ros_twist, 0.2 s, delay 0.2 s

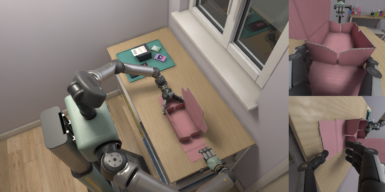R 570 -264 822, 0 80 -60, 0 60 80, 45, tips 0 -32 145, 23 31 146, 0 30 147, -23 31 147. L 572 118 791, 4 -96 -29, -100 -4 -3, 126, tips 0 85 139, 23 -79 144, 0 -77 145, -23 -76 144. Base. Camera 140 -598 2202, 16 53 -83, 92 -39 -7

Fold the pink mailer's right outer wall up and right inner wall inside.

right_twist: {linear: {x: -0.052, y: -0.001, z: -0.076}, angular: {x: 0.00, y: 0.00, z: -0.11}}
right_gripper: {position: 0.045}
right_thumb: {thumb_x: 0.000, thumb_y: 0.000, thumb_z: 0.000}
right_index: {index_x: 0.000, index_y: 0.000, index_z: 0.000}
right_middle: {middle_x: 0.000, middle_y: 0.000, middle_z: 0.000}
right_ring: {ring_x: 0.000, ring_y: 0.000, ring_z: 0.000}
left_twist: {linear: {x: 0.000, y: 0.000, z: 0.000}, angular: {x: 0.00, y: 0.00, z: 0.00}}
left_gripper: {position: 0.126}
left_thumb: {thumb_x: 0.000, thumb_y: -0.002, thumb_z: 0.001}
left_index: {index_x: 0.000, index_y: -0.006, index_z: -0.001}
left_middle: {middle_x: 0.000, middle_y: 0.008, middle_z: -0.001}
left_ring: {ring_x: 0.000, ring_y: 0.006, ring_z: 0.000}
cmd_vel: {linear: {x: 0.000, y: 0.000}, angular: {z: 0.00}}
